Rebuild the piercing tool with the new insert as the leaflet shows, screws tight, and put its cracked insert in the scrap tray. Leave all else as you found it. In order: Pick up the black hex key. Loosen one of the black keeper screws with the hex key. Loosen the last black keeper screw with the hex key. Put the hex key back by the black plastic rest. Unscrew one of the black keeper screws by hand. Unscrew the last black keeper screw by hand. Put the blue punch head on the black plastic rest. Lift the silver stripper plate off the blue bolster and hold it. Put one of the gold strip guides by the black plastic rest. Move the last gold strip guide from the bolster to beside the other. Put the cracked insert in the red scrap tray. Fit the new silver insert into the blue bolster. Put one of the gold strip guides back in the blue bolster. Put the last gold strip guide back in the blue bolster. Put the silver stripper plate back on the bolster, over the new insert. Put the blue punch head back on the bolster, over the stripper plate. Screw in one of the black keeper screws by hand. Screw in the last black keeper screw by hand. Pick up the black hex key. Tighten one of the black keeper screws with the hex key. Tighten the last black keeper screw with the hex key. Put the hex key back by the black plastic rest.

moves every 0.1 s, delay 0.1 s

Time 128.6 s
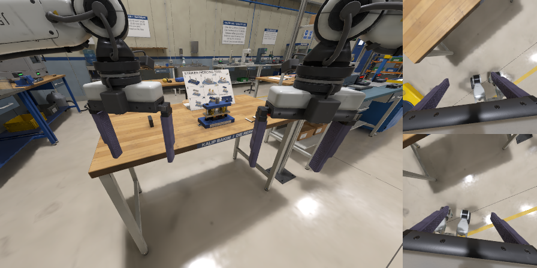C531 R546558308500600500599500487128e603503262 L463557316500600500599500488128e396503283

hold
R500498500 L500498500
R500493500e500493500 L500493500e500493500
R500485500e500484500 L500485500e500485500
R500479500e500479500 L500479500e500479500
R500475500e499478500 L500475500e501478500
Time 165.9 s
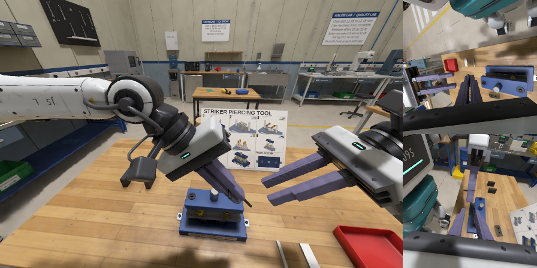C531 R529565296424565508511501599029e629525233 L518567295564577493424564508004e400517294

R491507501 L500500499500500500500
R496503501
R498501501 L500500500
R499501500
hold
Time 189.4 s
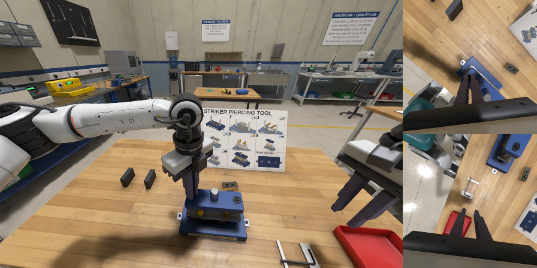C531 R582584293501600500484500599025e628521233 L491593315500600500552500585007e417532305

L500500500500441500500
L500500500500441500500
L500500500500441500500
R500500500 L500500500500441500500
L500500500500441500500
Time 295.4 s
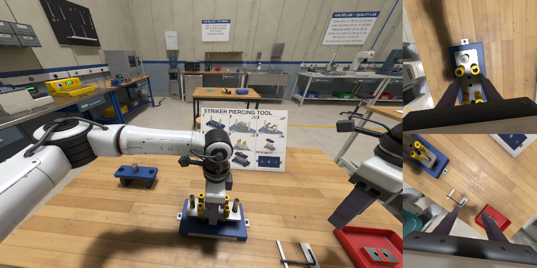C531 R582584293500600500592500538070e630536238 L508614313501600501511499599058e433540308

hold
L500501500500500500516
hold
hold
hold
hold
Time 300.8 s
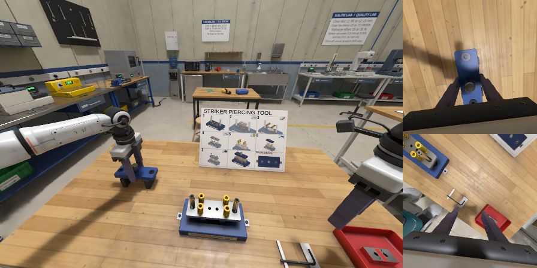C531 R583584292500600500592500538070e630536238 L429614355500600500511500599058e389543292

L500468501
L504453500
L516448493
L528457486
L538470481e508485504
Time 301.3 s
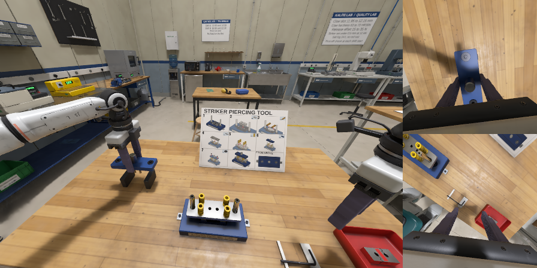C531 R583584292500600500592500538070e630536238 L437595352499600500510500599058e390536293

L544480477e510490506
L546483476e513492508
L546484475e514491508
L546484475e517490509
L546483476e522489511
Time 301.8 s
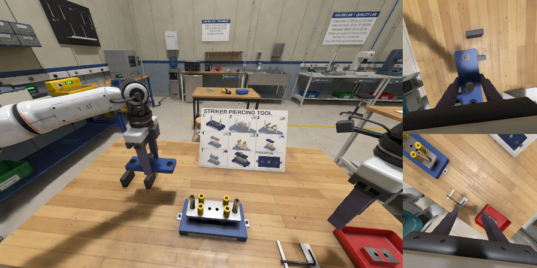C531 R583585292500600500592500538070e630536237 L462589338499600500510500599058e398532297

L546483476e524490511
L546484476e526491511
L546484476500501499500e528489510
L546484475e530488509
L546484475e533488508
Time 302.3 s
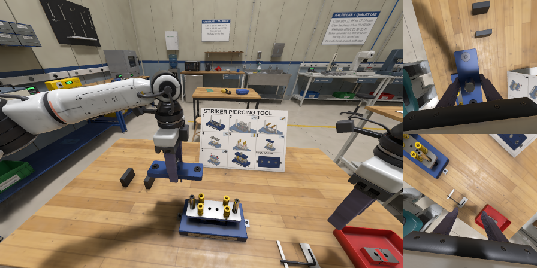C531 R583584292500600500592500538070e630536238 L484583326500600500511500599058e413527303

L545484476e536488507
L545486476e537489505
L543493477e535491503
L532512482e527503504
L518529490e515514505
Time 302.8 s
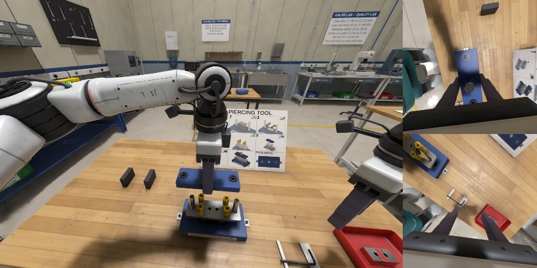C531 R582585293500600500592500538070e630536238 L506582314500600500511500599058e432524306

L506531496e504515504
L500521500e499510502
L499509500e499505501
L500501499e500500500
L500497499e500499500
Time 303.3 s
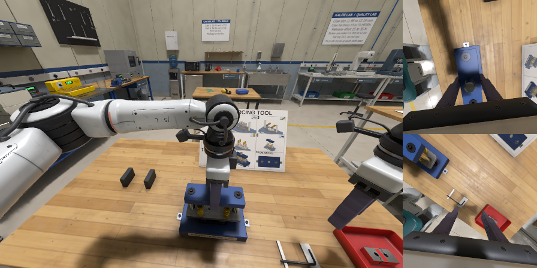C531 R582584293500600500592500538070e630536238 L508594313500600500511500599058e433529307

Le500499500
L499496500
hold
hold
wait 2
L501496500
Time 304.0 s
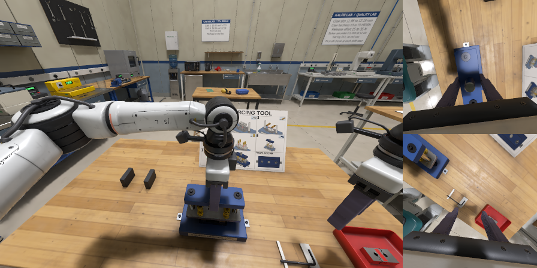C531 R582585292500600500592500538070e630536237 L508595313500600500511500599058e433530307

L501497500501499500500
L500499499
L500499499
L500499499
L500499499
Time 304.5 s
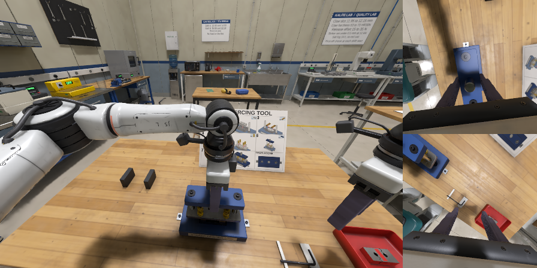C531 R582585292500600500592500538070e630536237 L508597313500600501510499599058e433531307

L500500499
L500500500
L500499499
L499499499
L500499499
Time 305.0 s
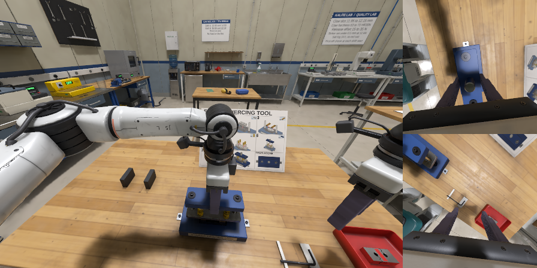C531 R582585292500600500592500538070e630536237 L508599313500600501511499599058e433532307

L500500500
L500499500
L500498499
hold
hold
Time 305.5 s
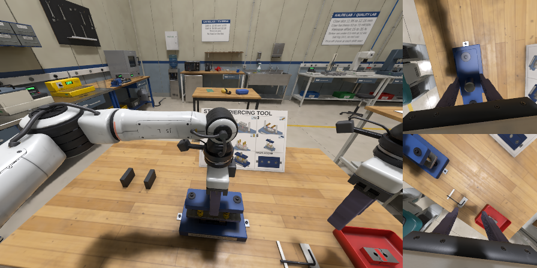C531 R582585293500600500592500538070e630536238 L508601313500600501510499599058e433533307

R500500499500500500460 L500501499500500499516
R500500499500500500460
R500500500500500500460
hold
R500499500500500500464
L499501500
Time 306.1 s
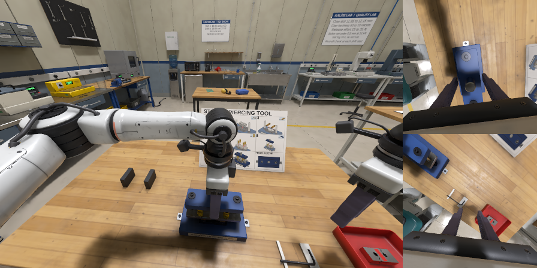C531 R583585293500600500592500538030e630536238 L508601313501600501511499599074e433533308

hold
R500500500
R496500501 L500492500
R488500504500499500500 L500478500
R480500506500497500500 L498464500500499500500
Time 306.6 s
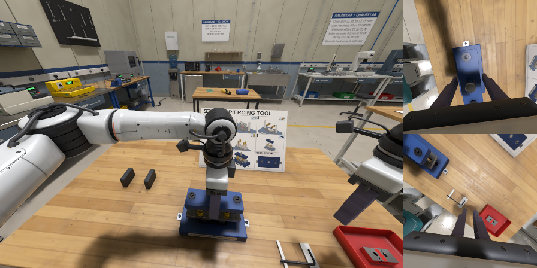C531 R581585293500600500592500538020e629536240 L508598313501600501510499599074e432531307

R474499508500496500500 L495456500500495500500e497474494
R470499509500496500500 L486463499500485500500
R468499510500496500500 L474481498500472500500
R467500510500496500500 L466495497499464500500
R467500510500496500500 L463500498499461500500
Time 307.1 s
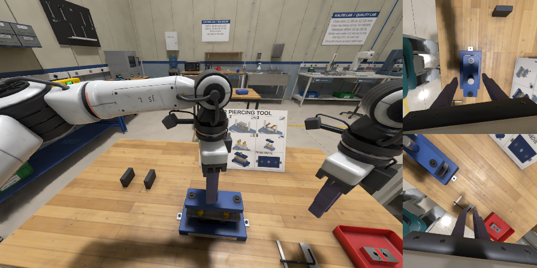C531 R566584298501600500589500545020e622534255 L500582313501600501480499598074e423522304

R468500510501496501500 L463501497499461500500
R469499510501496501500 L464501497499461500500
R468499510500496500500e479493524 L464501497500461501500
R467500510500496500500 L463502497500461501500
R468500510500496500500 L463502497499461500500
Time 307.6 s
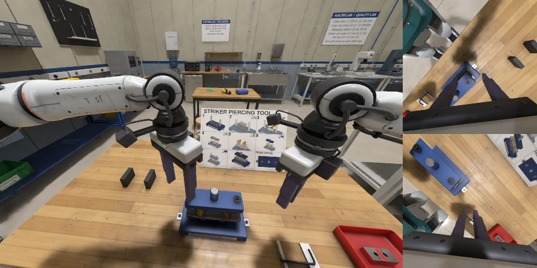C531 R547584304501600500585500552020e611531269 L478583311500600501415500553074e404521298

R469500510500496500500 L464501497499461500500e469498481
R468499510500496501500 L464501498499461500500
R468499509501496501500 L464501498500461500500
R470502509501497500500 L463501497500461501500
R474507508500497500500 L463501497499461501500
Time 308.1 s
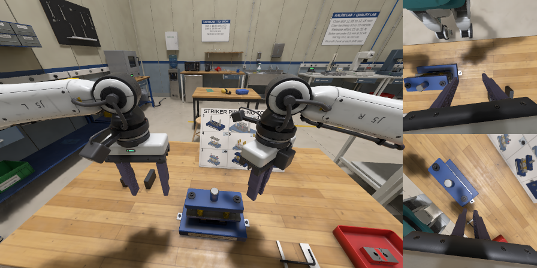C531 R530584310501600500581499558020e597530280 L458583310501600501402501481074e386522286

R482510505 L464502498499461500500
R492509503 L464501498500461500500
R498506501 L464501497500461501500e478506474
R500504500 L465501496499461501500e480506474
R500503500 L469501498499466501500
